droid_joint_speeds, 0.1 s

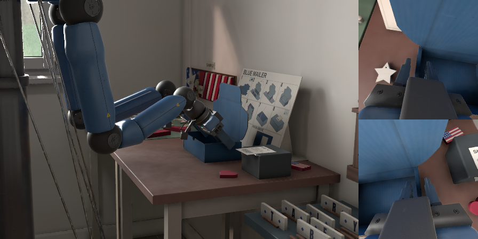R joints -23 4 109 -18 -72 21, 575 -74 63, 70 -2 -72, 1 -100 4, 32. L joints -14 1 112 -11 -71 12, 573 136 63, 69 2 -73, -1 -100 -3, 37. Torso joints 612. Base. Camera -81 -1502 427, 32 93 -18, 95 -32 0

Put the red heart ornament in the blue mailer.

[0.36, -0.07, 0.70, 0.57, -0.87, -0.76, 0.24, 0.56, 0.22, 0.37, 0.69, -1.03, -0.78, 0.20, -0.001, 0.000, 0.000, 0.00]
